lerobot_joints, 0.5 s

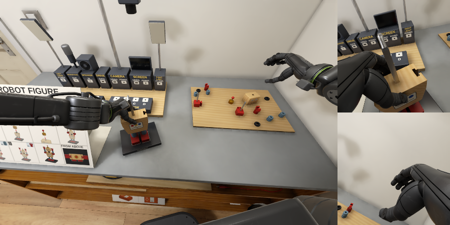R joints 108 112 -97 126 59 -29 48, 460 -441 1102, 64 17 -75, 76 -22 61, 50, tips 12 8 104, 17 70 105, 3 70 105, -11 71 102, -23 73 92. L joints 120 38 -125 130 47 -48 126, 466 40 980, 3 -45 -89, -100 -6 0, 38, tips 13 -12 104, 19 -62 105, 4 -62 105, -10 -62 102, -23 -61 92. Torso joints 685. Base. Head -12 48. Camera 127 -18 1354, 65 -14 -74, -21 -98 0
{"right_j1.pos": 107.6, "right_j2.pos": 111.8, "right_j3.pos": -97.2, "right_j4.pos": 126.2, "right_j5.pos": 58.9, "right_j6.pos": -28.6, "right_j7.pos": 48.0, "right_grip.pos": 62, "right_thumb_x.pos": 12.4, "right_thumb_y.pos": 8.2, "right_thumb_z.pos": 104.3, "right_index_x.pos": 17.4, "right_index_y.pos": 70.5, "right_index_z.pos": 105.5, "right_middle_x.pos": 3.0, "right_middle_y.pos": 70.4, "right_middle_z.pos": 105.3, "right_ring_x.pos": -11.0, "right_ring_y.pos": 71.3, "right_ring_z.pos": 102.1, "right_little_x.pos": -23.5, "right_little_y.pos": 72.6, "right_little_z.pos": 92.2, "left_j1.pos": 119.8, "left_j2.pos": 38.1, "left_j3.pos": -125.4, "left_j4.pos": 130.0, "left_j5.pos": 47.2, "left_j6.pos": -47.7, "left_j7.pos": 125.8, "left_grip.pos": 47, "left_thumb_x.pos": 12.9, "left_thumb_y.pos": -11.6, "left_thumb_z.pos": 104.3, "left_index_x.pos": 18.9, "left_index_y.pos": -61.7, "left_index_z.pos": 105.2, "left_middle_x.pos": 3.8, "left_middle_y.pos": -61.9, "left_middle_z.pos": 105.4, "left_ring_x.pos": -10.5, "left_ring_y.pos": -61.8, "left_ring_z.pos": 102.2, "left_little_x.pos": -23.5, "left_little_y.pos": -61.3, "left_little_z.pos": 92.1, "t1.pos": 684.8, "forward.pos": 0.0, "left.pos": 0.0, "turn_left.pos": 0.0, "pan.pos": -12.4, "tilt.pos": 48.0}

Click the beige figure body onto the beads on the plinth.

{"right_j1.pos": 107.6, "right_j2.pos": 111.9, "right_j3.pos": -96.7, "right_j4.pos": 126.3, "right_j5.pos": 59.5, "right_j6.pos": -28.8, "right_j7.pos": 47.6, "right_grip.pos": 62, "right_thumb_x.pos": 12.4, "right_thumb_y.pos": 8.1, "right_thumb_z.pos": 104.6, "right_index_x.pos": 17.2, "right_index_y.pos": 70.5, "right_index_z.pos": 105.5, "right_middle_x.pos": 2.9, "right_middle_y.pos": 70.9, "right_middle_z.pos": 105.3, "right_ring_x.pos": -11.0, "right_ring_y.pos": 71.9, "right_ring_z.pos": 102.1, "right_little_x.pos": -23.5, "right_little_y.pos": 72.7, "right_little_z.pos": 92.1, "left_j1.pos": 121.3, "left_j2.pos": 37.6, "left_j3.pos": -125.6, "left_j4.pos": 130.2, "left_j5.pos": 48.8, "left_j6.pos": -47.6, "left_j7.pos": 126.0, "left_grip.pos": 28, "left_thumb_x.pos": 15.7, "left_thumb_y.pos": -55.5, "left_thumb_z.pos": 86.3, "left_index_x.pos": 17.1, "left_index_y.pos": -37.7, "left_index_z.pos": 96.9, "left_middle_x.pos": 3.9, "left_middle_y.pos": -49.9, "left_middle_z.pos": 102.0, "left_ring_x.pos": -10.4, "left_ring_y.pos": -55.8, "left_ring_z.pos": 101.2, "left_little_x.pos": -23.4, "left_little_y.pos": -58.7, "left_little_z.pos": 92.0, "t1.pos": 683.3, "forward.pos": -0.1, "left.pos": -0.1, "turn_left.pos": 0.0, "pan.pos": -12.4, "tilt.pos": 48.0}
